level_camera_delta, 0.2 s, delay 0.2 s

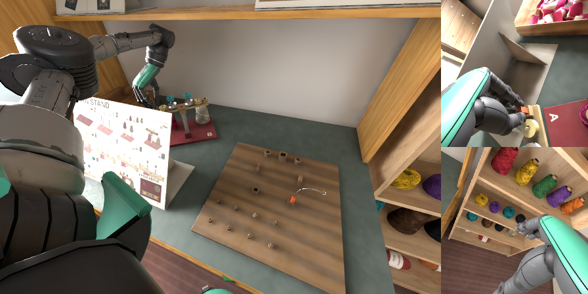R 483 74 -64, 0 100 0, 61 0 79, 96, tips 15 -12 123, 21 106 124, 4 106 125, -13 107 122, -28 104 102. L -269 307 586, 9 99 -5, 87 -6 49, 5, tips 16 -34 125, 22 -54 127, 5 -54 125, -12 -47 122, -28 -49 109. Base. Head 37 38. Camera 509, -4 68 73, 100 6 0

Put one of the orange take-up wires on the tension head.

Rt500500500i500500500r500500500 L500500500500500500504t500504499i499498500m500496500r500497500l500497500 B500500500
